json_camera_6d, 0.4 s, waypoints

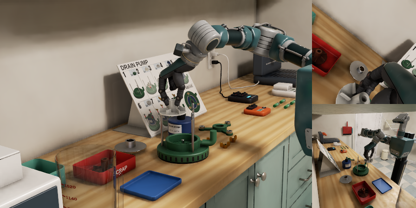R 49 -8 1319, 3 97 24, -80 -12 59, 16, tips 15 30 124, 23 60 125, 7 62 125, -10 43 56, -22 41 51. Camera 523, -3 -97 -25
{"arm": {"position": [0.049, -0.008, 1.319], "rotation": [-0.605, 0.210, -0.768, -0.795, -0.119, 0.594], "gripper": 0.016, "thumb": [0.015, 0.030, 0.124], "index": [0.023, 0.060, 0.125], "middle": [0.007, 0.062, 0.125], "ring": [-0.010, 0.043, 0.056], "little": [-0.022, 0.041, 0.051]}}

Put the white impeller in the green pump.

{"arm": {"position": [0.083, -0.030, 1.395], "rotation": [-0.629, 0.211, -0.748, -0.776, -0.123, 0.618], "gripper": 0.001, "thumb": [0.017, 0.046, 0.119], "index": [0.022, 0.051, 0.122], "middle": [0.006, 0.056, 0.122], "ring": [-0.010, 0.042, 0.056], "little": [-0.021, 0.041, 0.051]}}
